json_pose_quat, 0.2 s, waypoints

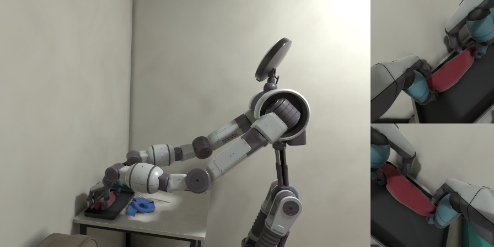R 912 21 31, 0 0 -100, 99 17 0, 26, tips 21 35 153, 30 81 155, 6 81 155. L 908 190 30, 1 0 -100, -98 21 -1, 26, tips 21 -35 153, 30 -81 154, 6 -82 154. Base. Camera 266 1400 704, 16 -98 -14, -98 -17 6
{"right": {"position": [0.912, 0.021, 0.031], "rotation": [0.000, 0.644, 0.765, -0.002], "gripper": 0.026, "thumb": [0.021, 0.035, 0.153], "index": [0.030, 0.081, 0.155], "middle": [0.006, 0.081, 0.155]}, "left": {"position": [0.908, 0.190, 0.030], "rotation": [0.003, -0.628, 0.778, -0.001], "gripper": 0.026, "thumb": [0.021, -0.035, 0.153], "index": [0.030, -0.081, 0.154], "middle": [0.006, -0.082, 0.154]}, "base": [0.000, 0.000, 0.000]}

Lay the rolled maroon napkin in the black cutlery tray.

{"right": {"position": [0.912, 0.021, 0.030], "rotation": [0.000, 0.644, 0.765, -0.003], "gripper": 0.031, "thumb": [0.021, 0.032, 0.153], "index": [0.030, 0.084, 0.154], "middle": [0.006, 0.086, 0.154]}, "left": {"position": [0.909, 0.190, 0.028], "rotation": [0.002, -0.628, 0.778, 0.000], "gripper": 0.034, "thumb": [0.022, -0.032, 0.153], "index": [0.030, -0.084, 0.154], "middle": [0.006, -0.090, 0.155]}}
